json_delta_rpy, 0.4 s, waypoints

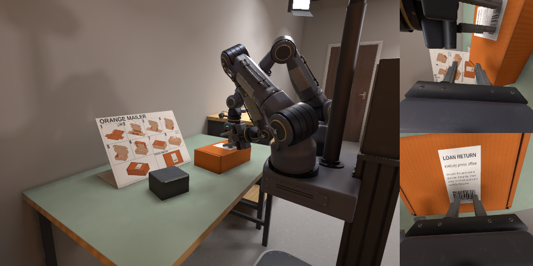R 416 -43 106, 0 -1 -100, -5 -100 1, 30. L 402 58 156, 94 -4 -34, -34 2 -94, 40. Base. Camera -134 883 415, 63 -75 -23, -76 -65 2

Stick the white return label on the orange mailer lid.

{"right": {"position": {"x": -0.6, "y": 0.6, "z": -11.7}, "rotation": {"roll": 0.0, "pitch": 0.1, "yaw": 0.0}}, "left": {"position": {"x": -0.3, "y": -0.1, "z": 0.1}, "rotation": {"roll": 0.1, "pitch": 0.0, "yaw": 0.1}}, "base": {"forward": 0.0, "left": -0.1, "turn_left": 0.0}}
